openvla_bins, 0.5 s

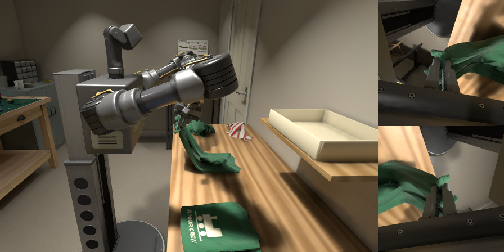R -39 6 937, -36 76 53, -93 -33 -16, 7. L -45 -48 1080, -34 94 5, 93 33 17, 7. Base. Camera 566, 2 -94 -34

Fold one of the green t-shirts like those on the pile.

151 141 138 123 127 122 17 149 142 138 134 132 124 10 128 128 128
